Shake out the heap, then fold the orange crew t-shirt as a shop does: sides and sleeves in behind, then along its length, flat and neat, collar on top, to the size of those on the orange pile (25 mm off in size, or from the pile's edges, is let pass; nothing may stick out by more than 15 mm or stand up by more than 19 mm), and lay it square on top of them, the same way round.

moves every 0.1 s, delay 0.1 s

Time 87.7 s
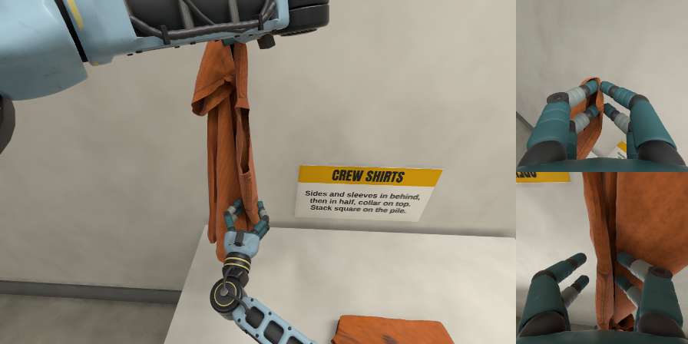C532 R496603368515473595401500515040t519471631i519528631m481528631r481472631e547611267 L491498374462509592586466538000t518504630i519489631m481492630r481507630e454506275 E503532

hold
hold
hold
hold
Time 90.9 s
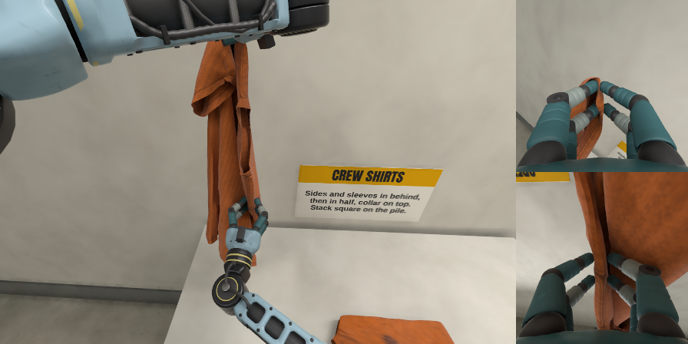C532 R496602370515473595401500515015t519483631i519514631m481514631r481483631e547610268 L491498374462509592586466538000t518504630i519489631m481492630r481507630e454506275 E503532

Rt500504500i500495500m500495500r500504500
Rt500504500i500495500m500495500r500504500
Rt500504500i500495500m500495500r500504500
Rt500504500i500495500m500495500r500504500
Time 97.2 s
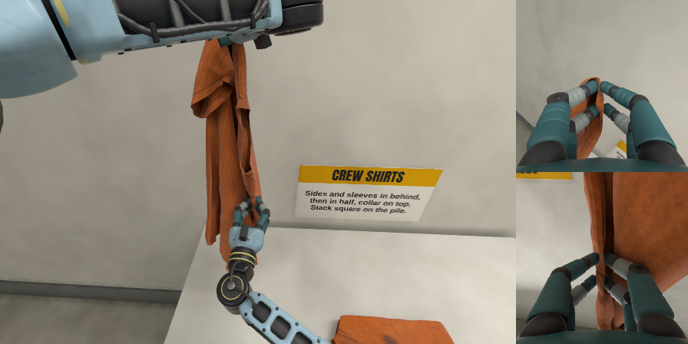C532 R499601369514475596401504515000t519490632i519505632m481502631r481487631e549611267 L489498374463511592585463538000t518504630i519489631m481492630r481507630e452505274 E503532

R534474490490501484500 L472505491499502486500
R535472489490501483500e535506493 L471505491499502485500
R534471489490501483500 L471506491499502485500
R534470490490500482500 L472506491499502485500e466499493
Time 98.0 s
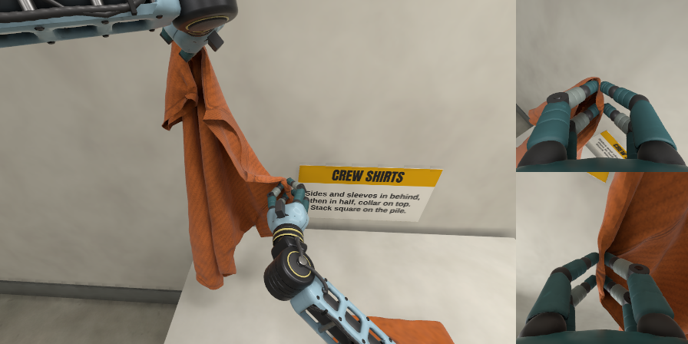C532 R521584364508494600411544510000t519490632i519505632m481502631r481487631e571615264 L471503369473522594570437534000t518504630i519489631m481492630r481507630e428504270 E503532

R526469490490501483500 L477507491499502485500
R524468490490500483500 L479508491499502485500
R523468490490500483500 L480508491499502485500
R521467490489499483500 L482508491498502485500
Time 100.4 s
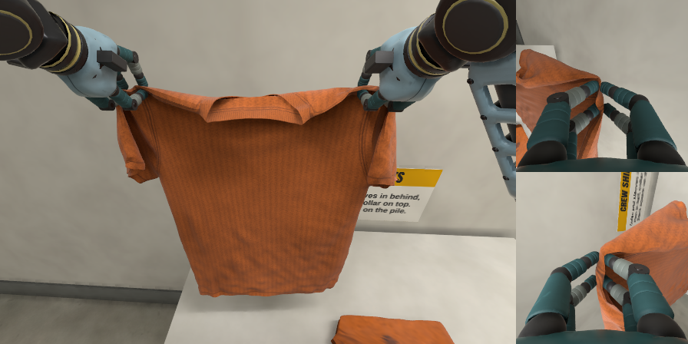C532 R550523349504550586498586450000t520491632i519505632m481502631r481488631e593556288 L446523354504550587503413550000t517503630i519489631m481492630r481507630e391524258 E503532

L501499498
L501499498
hold
hold
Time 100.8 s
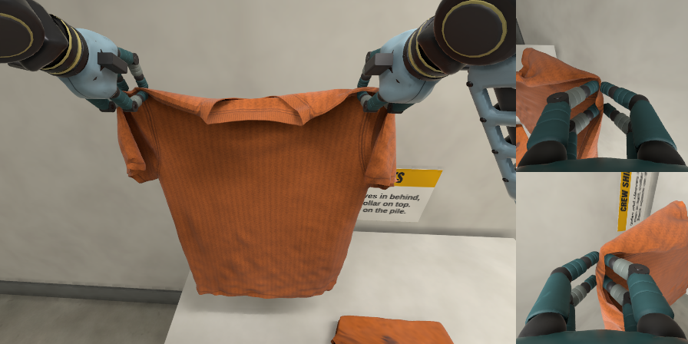C532 R550523349504550586497587450000t520491632i519505632m481502631r481488631e593556287 L446523353504550587503413550000t517503630i519489631m481492630r481507630e391523258 E503532

hold
hold
L502499498
hold
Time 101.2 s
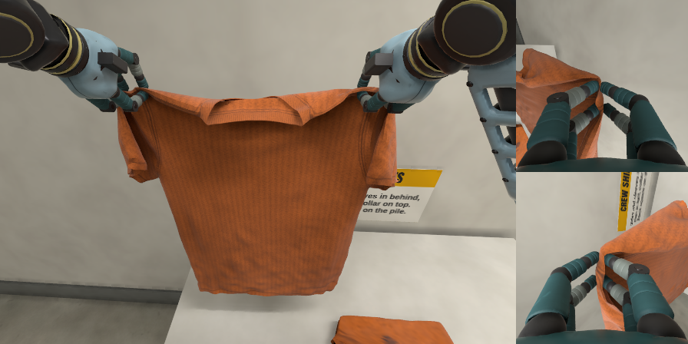C532 R550523349504550586497587450000t520491632i519505632m481502631r481488631e593556288 L446523353504550587503413550000t517503630i519489631m481492630r481507630e391523258 E503532

hold
hold
hold
hold
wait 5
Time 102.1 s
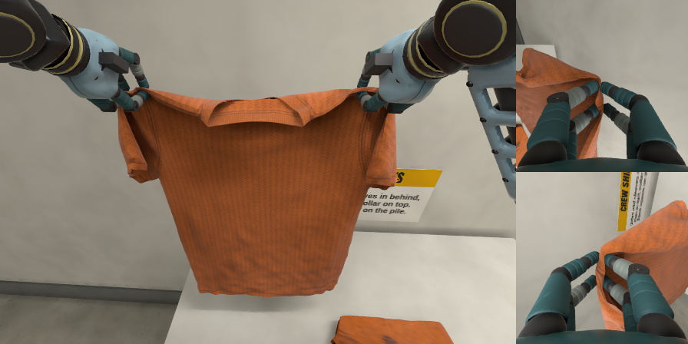C532 R550523349504550586497587450000t520491632i519505632m481502631r481488631e593556287 L447523353504550587503413550000t517503630i519489631m481492630r481507630e391523258 E503532

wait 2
R500502494497500500500 L500502495496500500500
R499505490493500500500e501493499 L499505491493500500500
R497509485488499500500e502488498 L497508485488500500500
R497511481484500500500e505478495 L496511480484500501500
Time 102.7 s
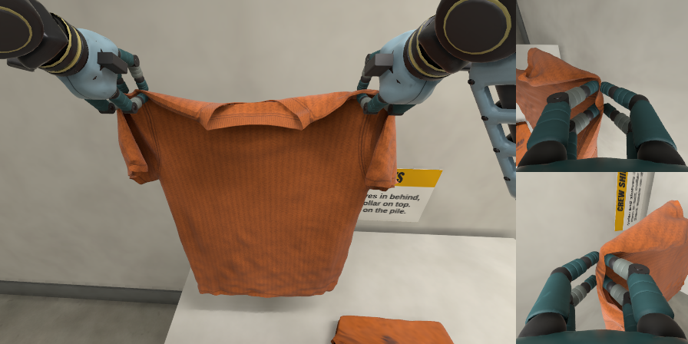C532 R550524347504554584497584446000t520491632i519505632m481502631r481488631e593555287 L447524352504554584503416554000t517503630i519489631m481492630r481507630e391523258 E503532

R496513477481500501500e510473491 L496513477481500501500
R496513476480500501500e513468487 L496514476480500501500
R496515476479500501500e512468486 L496514476479500501500
R497515476479500501500e510471486 L496514476479500501500
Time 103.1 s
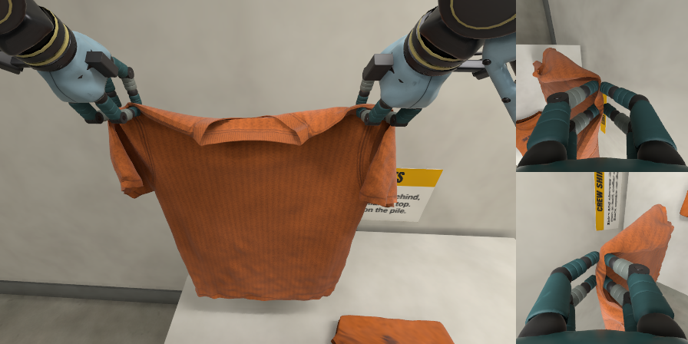C532 R548529341503570572497572430000t520491631i519506632m481502631r481488631e596547285 L445529345503570571503429570000t517503630i519489631m481492630r481507630e392522258 E503532

R497515476479500502500e508474487 L496514477479500502500
R496515476479500502500e506477488 L495515477479500502500i500544464
R496515476479500502500e503479490 L495515477479499502500
R496514476479500501500e502482491 L495515477480499501500
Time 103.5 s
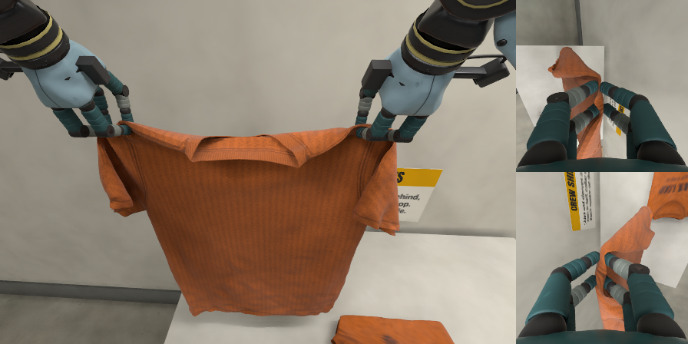C532 R547534333503584553496554416000t520491631i519506633m481502631r481488631e599538281 L443534337502585553504447585000t517503630i519488631m481492631r481507630e393521259 E503532

R496514476479500501500e501484492 L495515477480500501500
R495514476479500501500e500484492 L495516477479500501500
R495515477479500501500e498486494 L496516477479500501500
R495515477480500501500e499488494 L496516477479500501500
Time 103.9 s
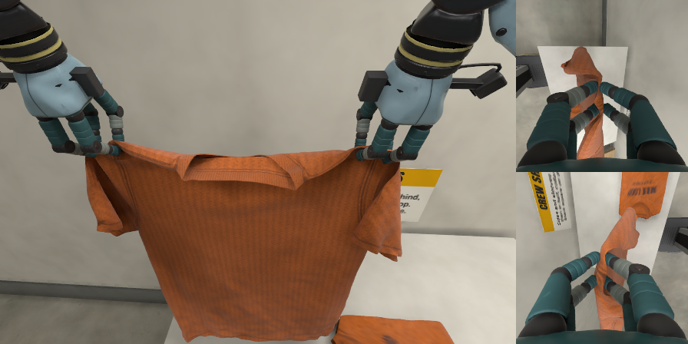C532 R545540325502595532496532405000t520491631i519506633m481502631r481488631e599532278 L442540330501595532504468595000t517503630i519488632m481492631r481507630e394520260 E503532

R496515478480500502500e499491496 L496515477479500501500
R496515478480500502500e499493497 L495515478480500501500
R497513480482500501500t498531479e498495498 L496513481483500501500
R498510484486500501500e498496499 L497510485486500501500
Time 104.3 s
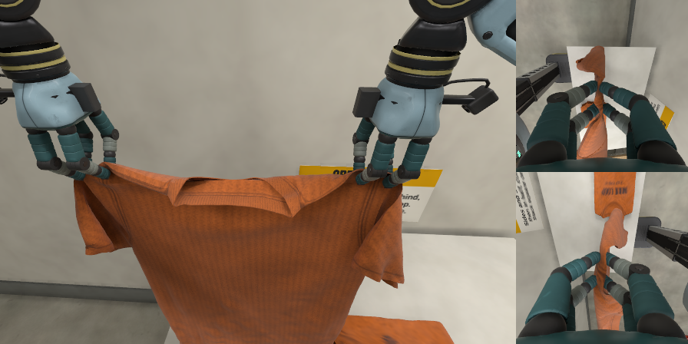C532 R543545317500599510495510401000t520492631i519506633m481502631r481488631e599529276 L440545322501600510504490599000t517503630i519488632m481491631r481507630e395521262 E503532

R499506490 L498506490
hold
hold
hold
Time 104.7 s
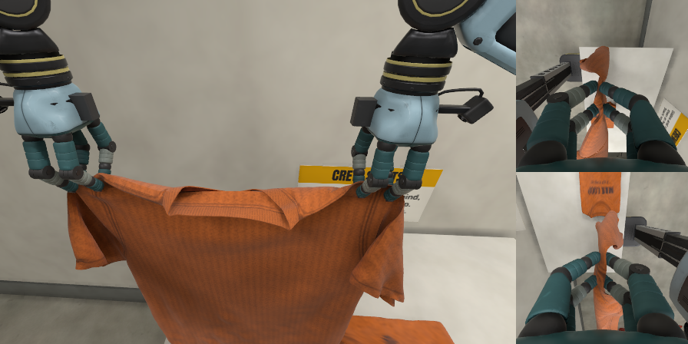C532 R543548314500600501495501400000t520492631i519506633m481502631r481488631e599528275 L439548319500600500505500600000t517503630i519488632m481491631r481507630e395521263 E503532

L501499498
hold
hold
hold
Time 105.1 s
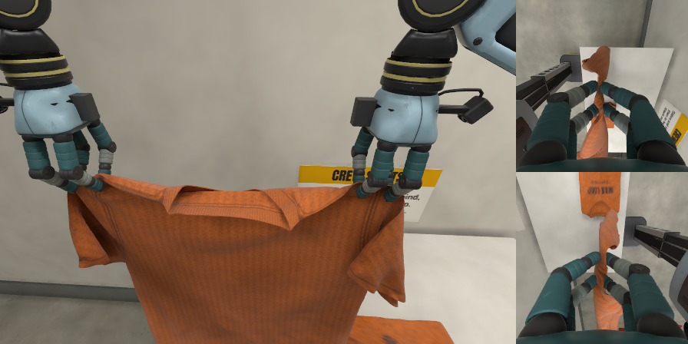C532 R543548314500600501495501400000t520492631i519506633m481502631r481488631e599528275 L439548319500600500505500600000t517503630i519488632m481491631r481507630e395521263 E503532

hold
hold
hold
hold
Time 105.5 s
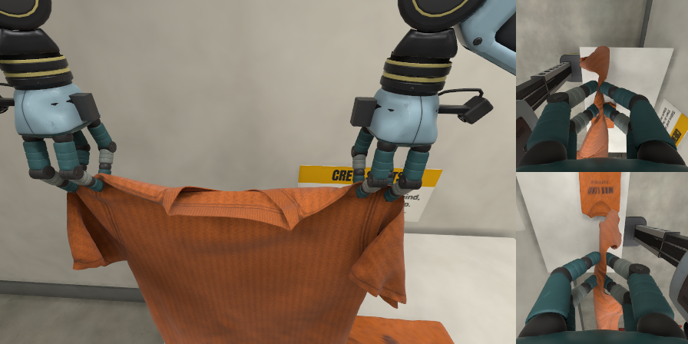C532 R543548314500600501495501400000t520492631i519506633m481502631r481488631e599528275 L439548319500600500505500600000t517503630i519488632m481491631r481507630e395521263 E503532

hold
hold
hold
hold
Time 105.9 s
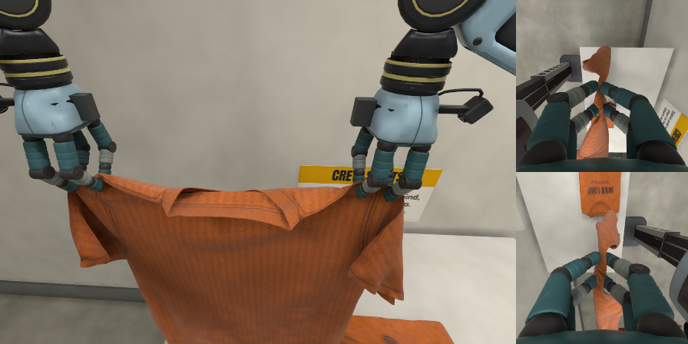C532 R543548314500600501495501400000t520492631i519506633m481502631r481488631e599528275 L439548319500600500505500600000t517503630i519488632m481491631r481507630e395521263 E503532

hold
hold
hold
hold
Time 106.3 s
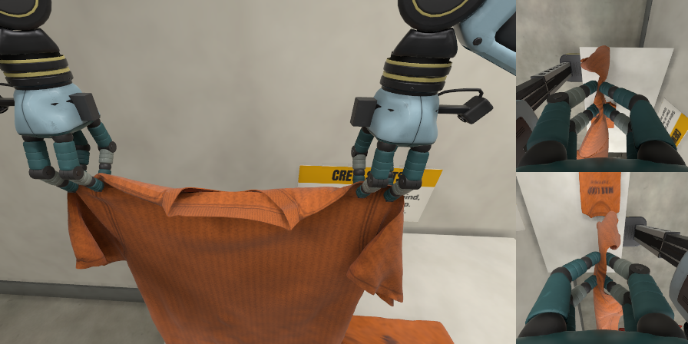C532 R543548314500600501495501400000t520492631i519506633m481502631r481488631e599528275 L439548319500600500505500600000t517503630i519488632m481491631r481507630e395521263 E503532

R497471502507499499500e490481494 L504471502507500500500e509488498
R494447506513499499500e482466488 L507447505514500500500e515479496
R494447505513500499500e482466488 L507447504514500500500e515479496
R496475496505500500500e491481492 L505475496505500500500
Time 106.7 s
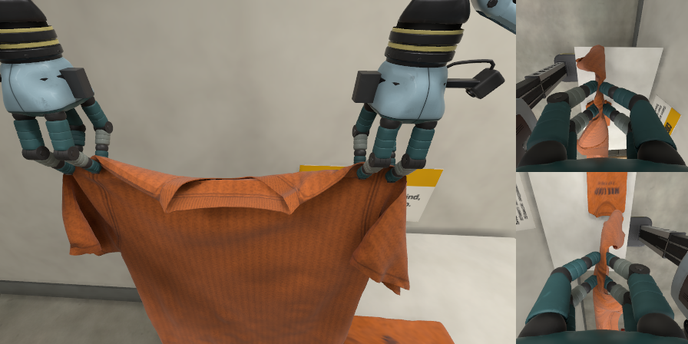C532 R542538316500600508496508400000t520492631i519506633m481503631r481488631e597523273 L441538321500600508505492600000t517503630i519488632m481491631r481507630e397518262 E503532

R497531477483500501500e505495492 L501531477482500501500
R498576461463500502500e514511498 L499575461463500502500
R500575464463500502500e514515501 L498574464464500502500
R501540481478501501500 L499539481479500501500
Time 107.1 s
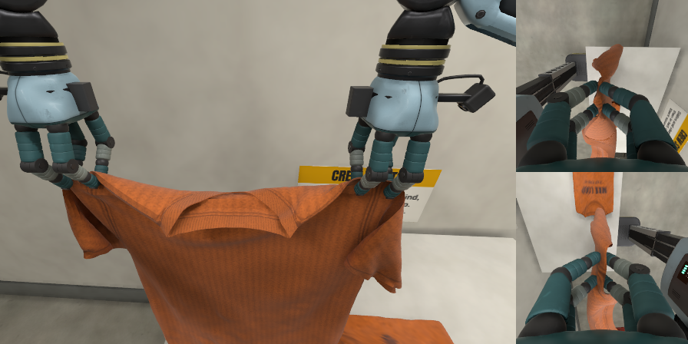C532 R540548309500599489496489401000t520492631i519507633m481502631r481488631e596519272 L441548314499599489505511599000t517503630i519488632m481491631r481507630e397519264 E503532

R502478513504500500500 L501478513504500500500
R503433534522500499500e473468491 L503434534521500499500e525474504
R502432531523500499500e472467489 L503432531522500499500e526474503
R502464512511500499500e484480493 L502464512511500500500e516484501
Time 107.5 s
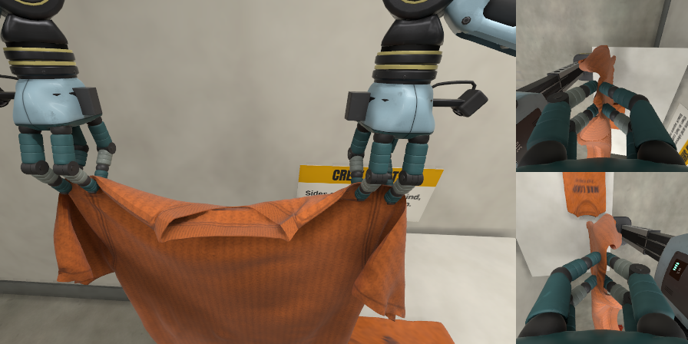C532 R541542313500600491496491401000t520492631i519507633m481502631r481488631e595518270 L441542317499600491504509599000t517503630i519488632m481491631r481507630e399519264 E503532

R500528475483500501500e506510505 L500528475483500501500e498501498
R498576447460500502500e522533514 L498576448460500503500e487512498
R498576449457500502500e520536517 L498576449456500503500e493508500
R500546468468500502500e509525515 L498546468467500502500e504498502
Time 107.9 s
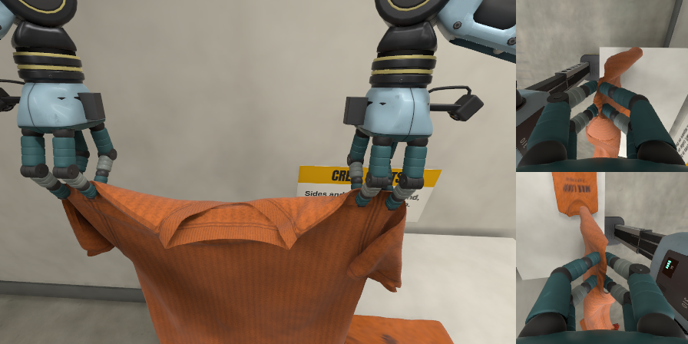C532 R540551306499596473496473404000t520492631i519507633m481502631r481488631e594517271 L441551311498596473504527596000t517503630i519488632m481491631r481506630e401517266 E503532

R501515486483500501500 Lt501473480e509492502
R501503492
L500499493498500500500
R500499495499500500500
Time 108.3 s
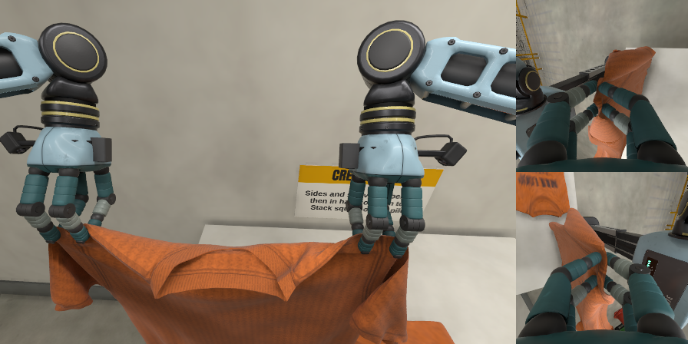C532 R540558299498588453496453412000t520492630i519507633m481503631r481488631e597523273 L440558304497588453504547588000t517502629i519488632m481491631r481506629e401516264 E503532

hold
hold
hold
hold
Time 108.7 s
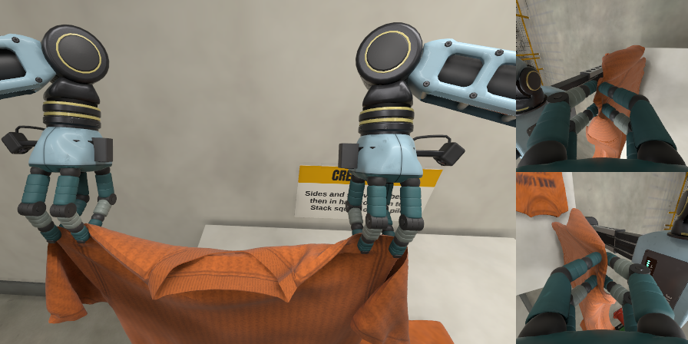C532 R540558300498588452496452412000t520492630i519507633m481503631r481488631e597523274 L440558304497588453504547588000t517502629i519488632m481491631r481506629e402516265 E503532

hold
hold
R501499496 L501499496
R501500496 L501499497
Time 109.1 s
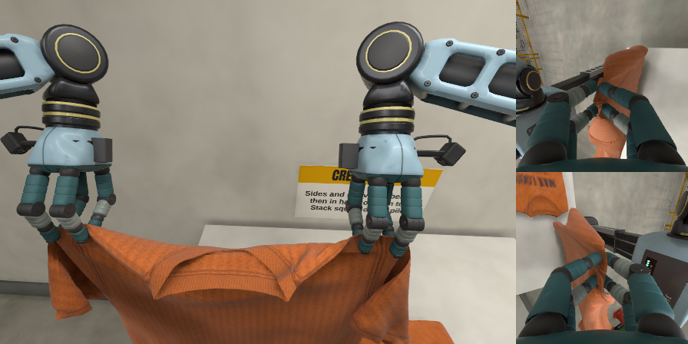C532 R540558299498588453497453412000t520492630i519507633m481502631r481488631e597523274 L440558304497588453504547588000t517502629i519488632m481491631r481506629e401516265 E503532

hold
hold
hold
hold
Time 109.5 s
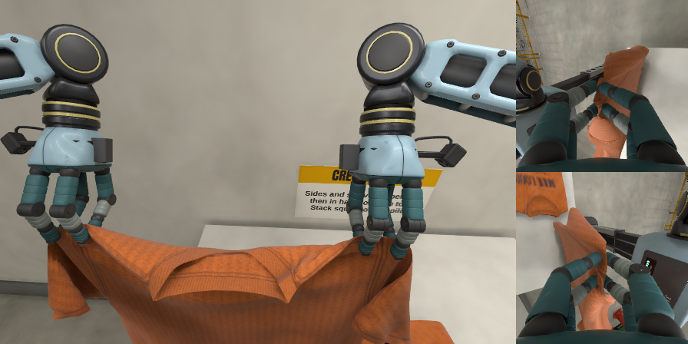C532 R540558299498588452497452412000t520492630i519507633m481502631r481488631e597523274 L441558304497588453504547588000t517502629i519488632m481491631r481506629e401516265 E503532

hold
hold
hold
E501510
E504534
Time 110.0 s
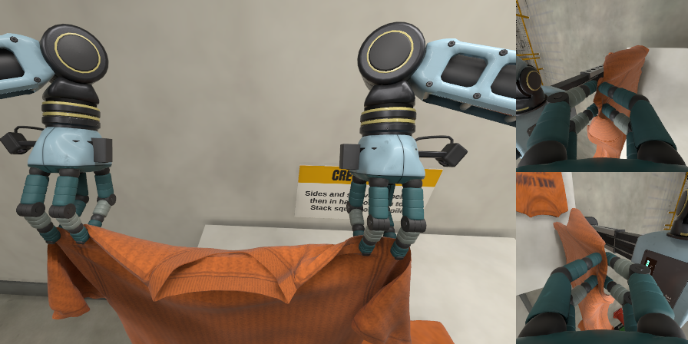C532 R540558299498588453496453412000t519493630i519507633m481503631r481488631e597523274 L441558304497588453504547588000t517502629i519488632m481491631r481506629e401516265 E503532

E508561
E511577
E510569
hold
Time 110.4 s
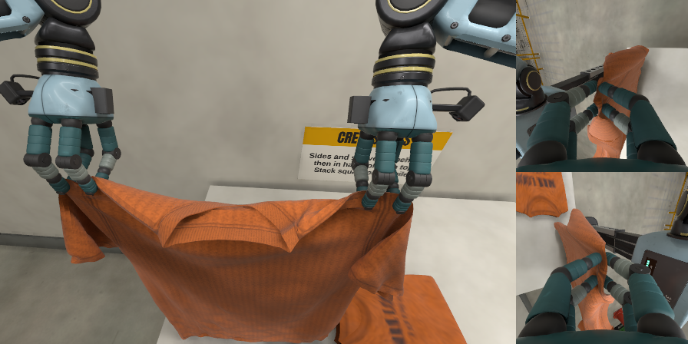C543 R542553300497588453494453412000t519493630i519507633m481503631r481488631e598518273 L443553307496588453506547588000t517502629i519488632m481491631r481506629e402511269 E504543

hold
hold
hold
hold
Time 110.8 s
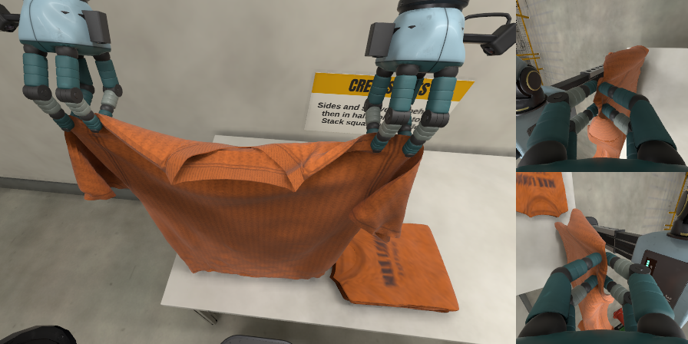C552 R544550301496588453492453412000t519493630i519507633m481503631r481488631e599515273 L445549311495588453509547588000t517502629i519488632m481491631r481506629e403508274 E506551

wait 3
B498500500
B489500500
B474499500
B459499499
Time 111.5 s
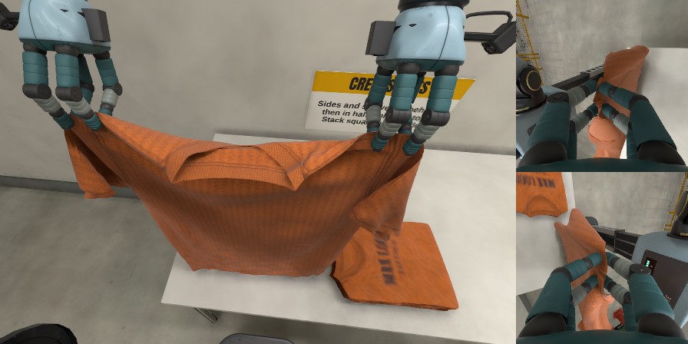C552 R544550300496588452492452413000t519493630i519507633m481503631r481488631e599515271 L445550310495588453509548587000t517502629i519488632m481491631r481506629e403508272 E506552

B448498499
B441498499
L500498494 B439498499
B442499499
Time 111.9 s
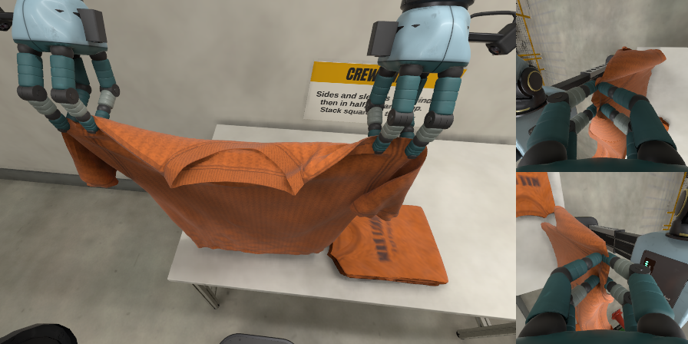C552 R544549299496588453492453412000t519493630i519507633m481503631r481488631e600514271 L444549309495588453509547588000t517502629i519488632m481491631r481506629e403508272 E506552

B449499500
Lr500462468 B459499500
Ri500454458 B473499500
hold
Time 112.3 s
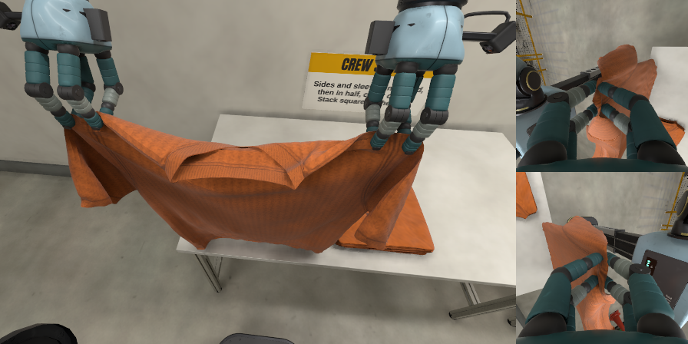C552 R544549302496588453492453412000t519493630i519507633m481503631r481488631e599515275 L445549312495588453509547588000t517502629i519488632m481491631r481506629e404508276 E506552

hold
R501501505
hold
hold
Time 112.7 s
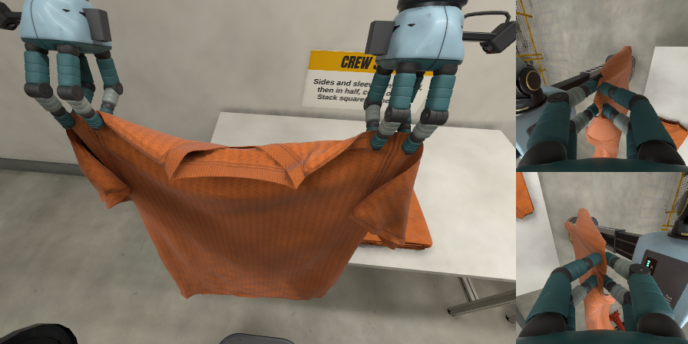C552 R544550301496588453492453412000t519493630i519507633m481503631r481488631e599515273 L444549311495588453509547588000t517502629i519488632m481491631r481506629e404508274 E506552

hold
hold
hold
hold
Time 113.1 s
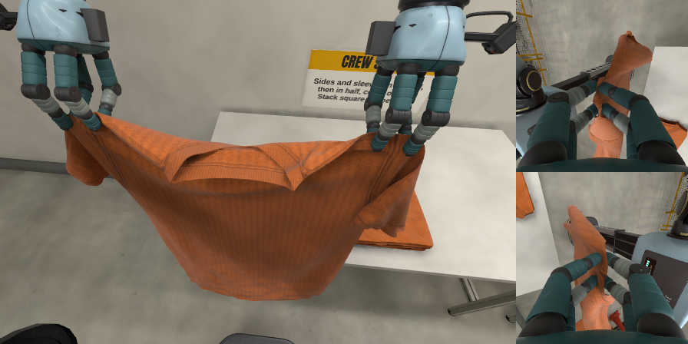C552 R544549300496588453492453412000t519493630i519507633m481503631r481488631e599515273 L444549310495588453509547588000t517502629i519488632m481491631r481506629e403508274 E506552

hold
hold
hold
hold
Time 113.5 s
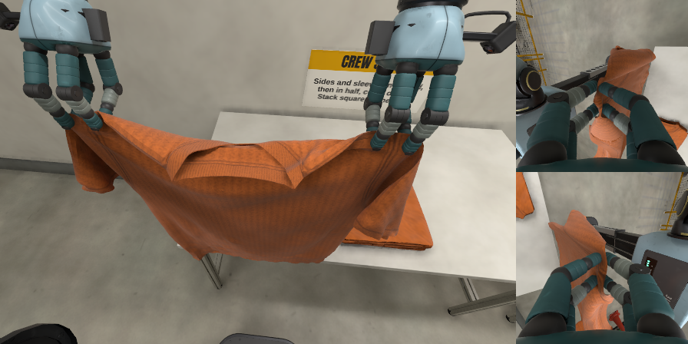C552 R544550301496588453492452412000t519493630i519507633m481503631r481488631e599515273 L444550311495588453509548588000t517502629i519488632m481491631r481506629e403508274 E506552

hold
hold
R501501499 L501500499
R501504500e499504502 L501503500e502503502
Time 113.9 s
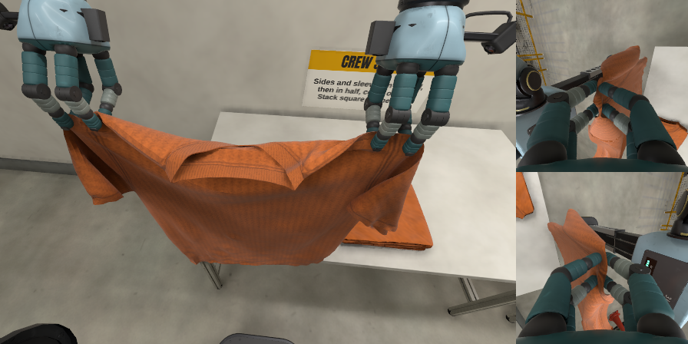C552 R544549301496588453492453412000t519493630i519507633m481503631r481488631e599515273 L444549311495588453509547588000t517502629i519488632m481491631r481506629e403508274 E506552

R501508500e499508501 L501507500e502508502
R500512499e499514501 L500512499e501514501
R500517498e499519501 L500517498e501519501
R500522497e499523501 L500522497e501523501
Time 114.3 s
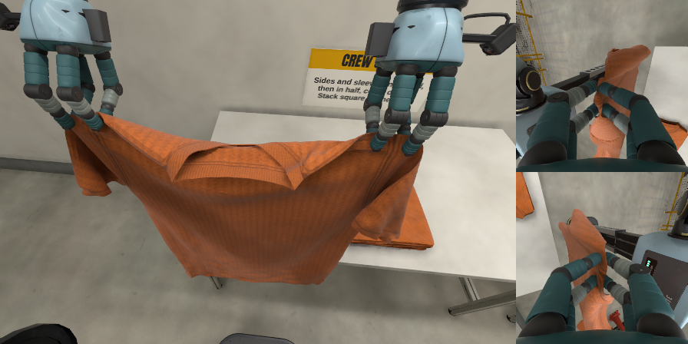C552 R544550301496588453492452412000t519493630i519507633m481503631r481488631e599515273 L445550311495588453509547588000t517502629i519488632m481491631r481506629e403508274 E506552

R500527498e500527501 L500527498e501526502
R501532499e500529502 L500532499e500529502
R501532499e500530502 L500532499e500529502
R501529499e500529501 L501529499e501528502
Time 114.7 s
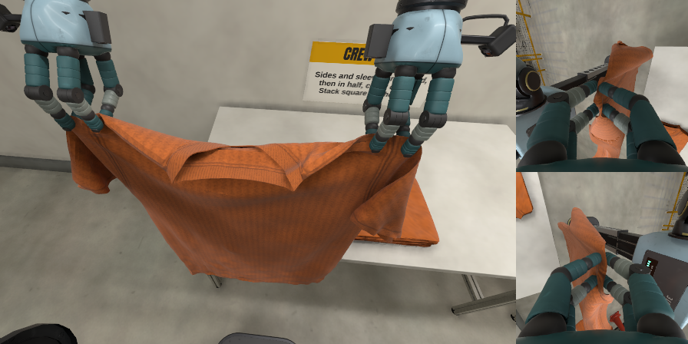C552 R544551301496588453492453412000t519493630i519507633m481503631r481488631e599515273 L444550311495588453509547588000t517502629i519488632m481491631r481506629e403508274 E506552

R500526498e499528501 L501526498e501527501
R500526498e499527501 L500526498e501527501
R500527498e499527501 L500526498e501527501
R500526498e499527501 L500526498e501527501
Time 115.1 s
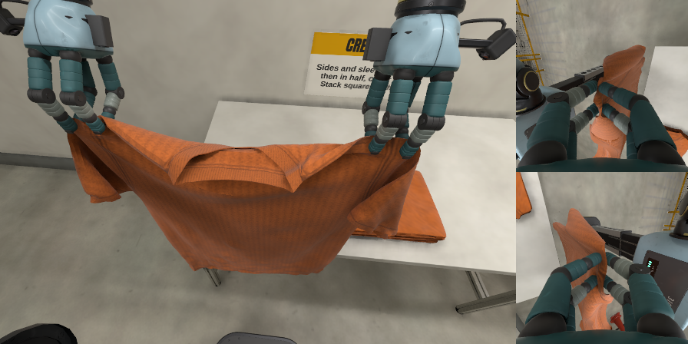C552 R544551301496588453492453412000t519493630i519507633m481503631r481488631e600516273 L445551311495588453509547588000t517502629i519488632m481491631r481506629e403508274 E506552

R500526498e499528501 L500526498e502527502
R501527499e499528501 L500527499e501528502
R501527499e499528501 L500527499e501527502
R501526499e499527501 L501526498e501527502
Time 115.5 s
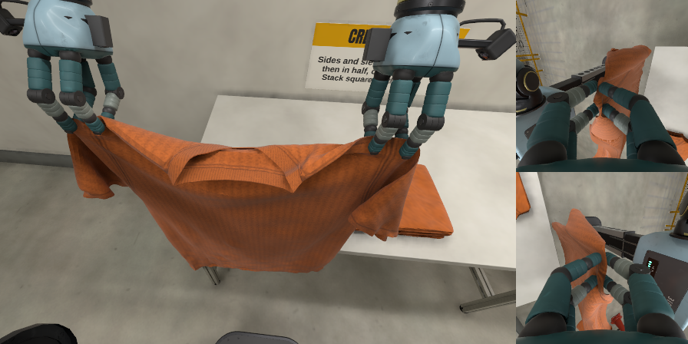C552 R544551301496588453492453412000t519493630i519507633m481503631r481488631e600516273 L444551311495588453509547588000t517502629i519488632m481491631r481506629e403508274 E506552

R500525498e499527501 L501525498e502526501
R500527498e499528501 L501526498e502527501
R500528498e499529501 L500528499e502528501
R501529499e499529501 L500529499e501529502
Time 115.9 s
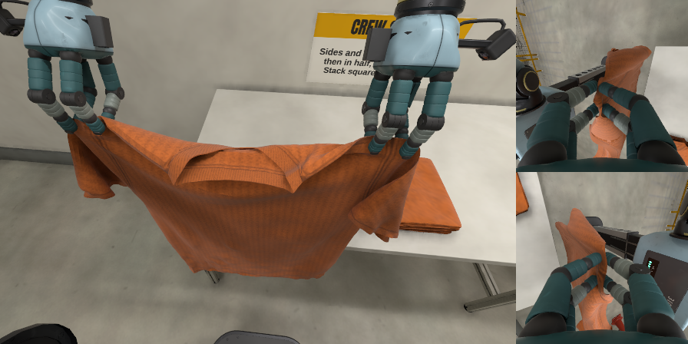C552 R544551301496588453492453412000t519493630i519507633m481503631r481488631e600516273 L445551311495588453509547588000t517502629i519488632m481491631r481506629e403508274 E506552

R501527499e499528501 L500527499e501528502
R501526499e499527501 L500525498e501527501
R500526498e499527501 L500525498e501527501
R500526498e499527501 L500526498e501527501
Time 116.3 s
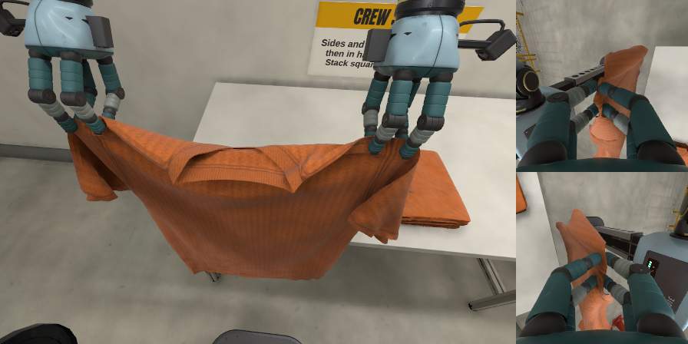C552 R544551301496588453492453412000t519493630i519507633m481503631r481488631e600516273 L444551311495588453509547588000t517502629i519488632m481491631r481506629e403509274 E506552

R500526498e499527501 L501527498e502527502
R500526499e499527501 L501526499e502527502
R501526499e499528501 L500526499e502527502
R501526499e499528501 L500526499e502527501
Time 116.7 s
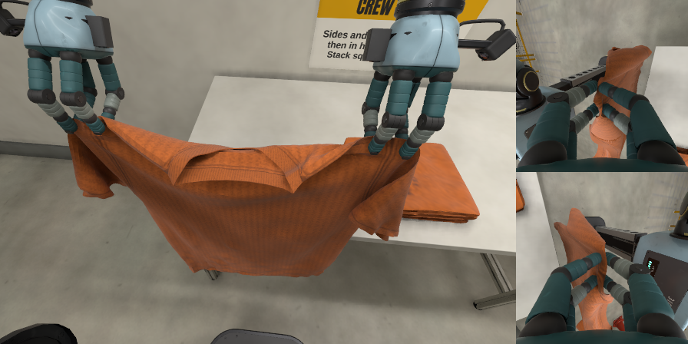C552 R544551301496588453492453412000t519493630i519507633m481503631r481488631e600516273 L445551311495588453509547588000t517502629i519488632m481491631r481506629e403509274 E506552

R501527498e499528501 L500527498e501528501
R500527498e499528501 L500527498e501528501
R500527498e499528501 L500527498e501528502
R500525499e499527501 L500525499e502527501
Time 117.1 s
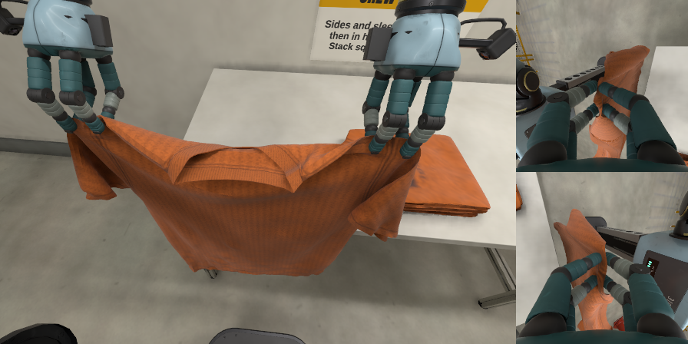C552 R544551301496588453492453412000t519493630i519507633m481503631r481488631e599515273 L444551311495588453509547588000t517502629i519488632m481491631r481506629e403508274 E506552

R500522499e498526501 L501521499e503525501
R501517499e498521500 L501516499e503521501
R501511499e498514500 L501511499e502514501
hold
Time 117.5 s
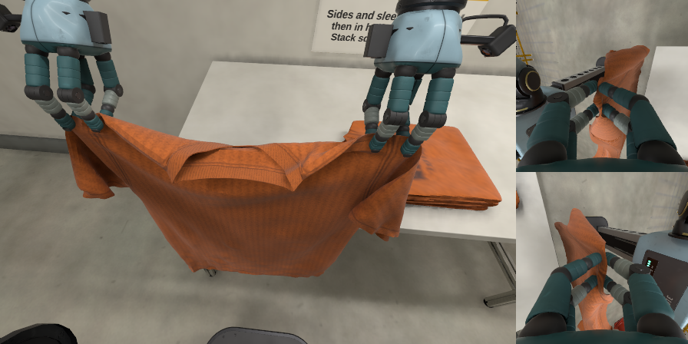C552 R544550301496588453492453412000t519493630i519507633m481503631r481488631e599515273 L444550311495588453509547588000t517502629i519488632m481491631r481506629e403508274 E506552

R500502498
hold
hold
hold
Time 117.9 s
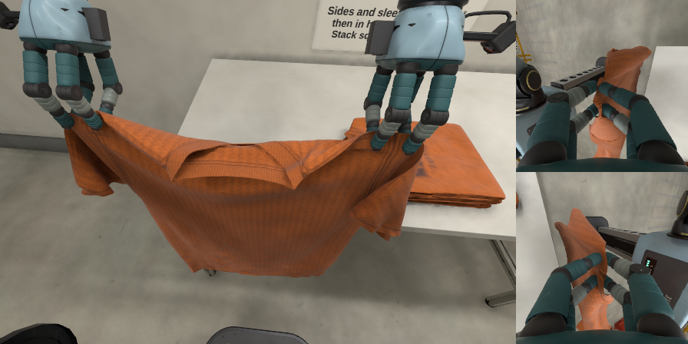C552 R544550301496588453492453412000t519493630i519507633m481503631r481488631e599515273 L445549311495588453509547588000t517502629i519488632m481491631r481506629e404508274 E506552

hold
hold
hold
hold
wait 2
